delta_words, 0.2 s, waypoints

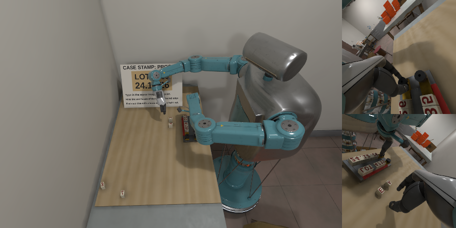R -59 818 830, 7 100 4, 18 3 -98, 22, tips 15 21 124, 15 73 125, 6 43 74. L 140 873 667, 0 100 0, -37 0 93, 12, tips 18 -27 124, 15 -64 125, 6 -45 63. Base. Camera 925, -1 72 70, 100 1 0

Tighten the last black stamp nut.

R right 0 open 1t500500500i500500500m500500500 L near 1 cw 5 close 12t498500500i500499500m500500500 B500500500
